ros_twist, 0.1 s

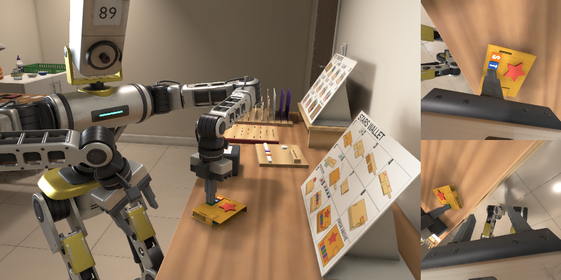R 412 -115 96, -4 42 -91, 7 -90 -42, 70. L 389 130 42, 0 0 -100, 100 8 0, 0. Base. Camera 990 -481 505, -67 67 -32, 71 71 1

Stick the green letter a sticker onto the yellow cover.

right_twist: {linear: {x: 0.000, y: 0.000, z: 0.000}, angular: {x: 0.00, y: 0.00, z: 0.00}}
right_gripper: {position: 0.070}
left_twist: {linear: {x: -0.037, y: 0.128, z: 0.078}, angular: {x: 0.00, y: 0.01, z: 0.16}}
left_gripper: {position: 0.036}
cmd_vel: {linear: {x: 0.000, y: 0.000}, angular: {z: 0.00}}
